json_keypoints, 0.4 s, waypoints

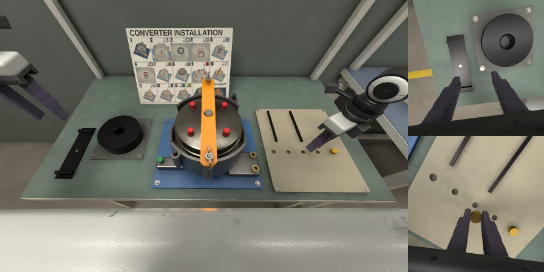R 394 -385 59, 1 0 -100, 43 -90 0, 20. L 425 437 192, 0 0 -100, -1 -100 0, 60. Base. Head 0 57. Camera 140 0 519, 54 0 -84, 0 -100 0
{"right": {"points": [393.6, -384.7, 179.1, 385.6, -366.7, 59.0, 403.0, -403.2, 59.2]}, "left": {"points": [424.9, 436.8, 311.9, 424.2, 396.9, 191.9, 424.9, 476.8, 191.9]}, "base": [0.0, 0.0, 0.000], "head": [-0.002, 1.000]}

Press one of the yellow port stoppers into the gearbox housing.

{"right": {"points": [378.6, -242.4, 194.2, 370.2, -229.2, 74.3, 386.5, -255.2, 74.2]}, "left": {"points": [425.1, 436.9, 311.9, 424.3, 396.9, 191.9, 425.0, 476.9, 191.9]}, "base": [0.1, 0.0, 0.000], "head": [0.000, 0.999]}
